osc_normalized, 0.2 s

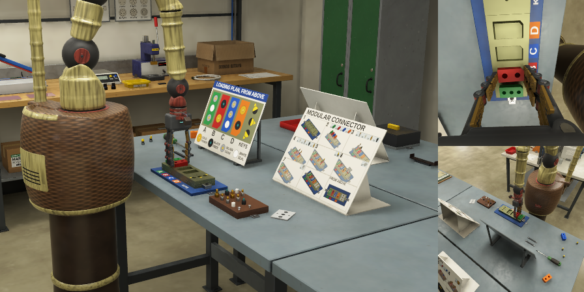R 337 -169 66, -1 0 -100, -96 26 0, 57. Base. Camera -1179 -1857 725, 69 67 -26, 70 -72 0

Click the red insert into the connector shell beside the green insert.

[-0.003, 0.002, -0.027, 0.000, 0.000, 0.000, 0.30, 0.000, 0.000, 0.000]
